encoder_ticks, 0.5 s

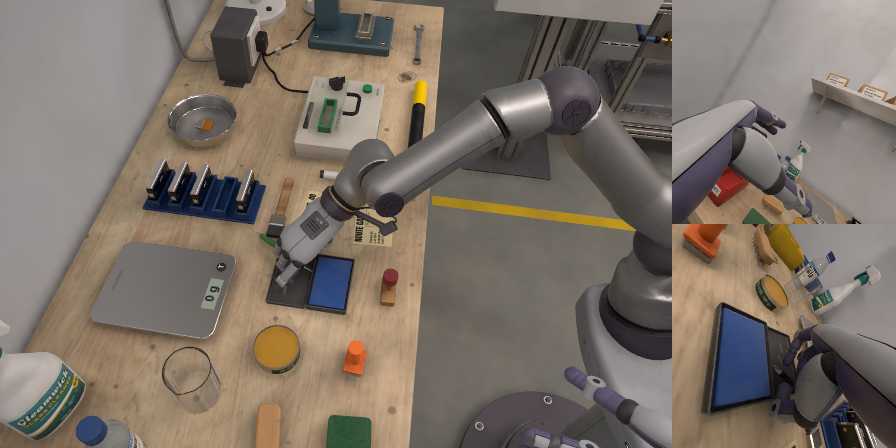R joints 3 36 86 -10 15 -44, 663 -317 6, 23 -21 -95, 81 58 7, 8, tips 17 30 113, 25 73 114, 6 36 98, -11 31 88. L joints -42 -7 135 40 -46 14, 437 87 318, 67 -72 -20, -72 -56 -40, 106, tips 17 12 136, 28 -115 137, 5 -116 138, -18 -116 134. Camera 680 214 847, -10 -59 -80, -99 16 0
2080,2455,3032,1939,2224,1552,8,17,30,113,25,73,114,6,36,98,-11,31,88,1575,1968,3588,2503,1529,2208,106,17,12,136,28,-115,137,5,-116,138,-18,-116,134

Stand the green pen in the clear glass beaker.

2082,2459,3035,1939,2217,1551,1,17,35,112,25,68,114,5,36,98,-11,31,88,1576,1968,3588,2503,1529,2209,106,17,12,136,28,-115,137,5,-116,138,-18,-116,134
